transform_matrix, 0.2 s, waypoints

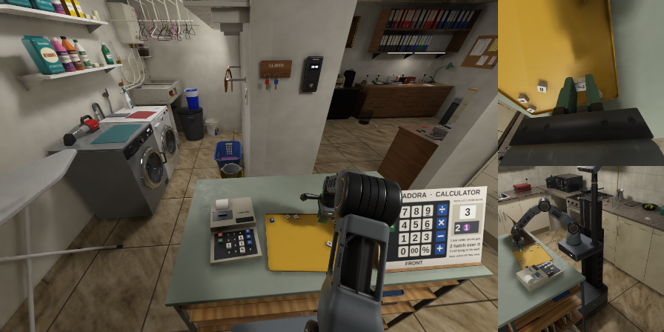R 508 -216 61, 0 0 -100, 96 -27 0, 18. Base. Camera 28 159 702, 82 -7 -57, -9 -100 0
matrix: 0.266 0.964 -0.002 0.508 0.964 -0.266 0.002 -0.216 0.001 -0.002 -1.000 0.061; gripper: 0.018
base: 0.000 0.000 0.000

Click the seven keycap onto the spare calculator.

matrix: 0.214 0.977 -0.002 0.503 0.977 -0.214 0.006 -0.152 0.005 -0.003 -1.000 0.077; gripper: 0.000
